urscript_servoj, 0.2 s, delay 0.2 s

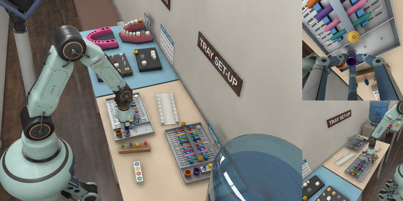R joints -17 18 130 -4 24 74, 335 111 49, 1 2 -100, 60 -80 -1, 25, tips 0 -22 146, 16 9 146, -18 10 146. Torso joints 272. Base. Camera 319 -925 1168, 10 73 -67, 99 -15 -2
servoj([-0.2955, 0.3136, 2.2641, -0.0685, 0.4158, 1.2871])
rq_move(210)
set_thumb([0.000, -0.022, 0.146])
set_index([0.016, 0.009, 0.146])
set_middle([-0.018, 0.010, 0.146])
set_torso([0.272])
set_base([0.000, 0.000, 0.0000])

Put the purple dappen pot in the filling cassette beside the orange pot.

servoj([-0.2962, 0.3288, 2.2715, -0.0787, 0.3848, 1.2976])
rq_move(237)
set_thumb([0.000, -0.017, 0.144])
set_index([0.010, 0.005, 0.143])
set_middle([-0.011, 0.006, 0.144])
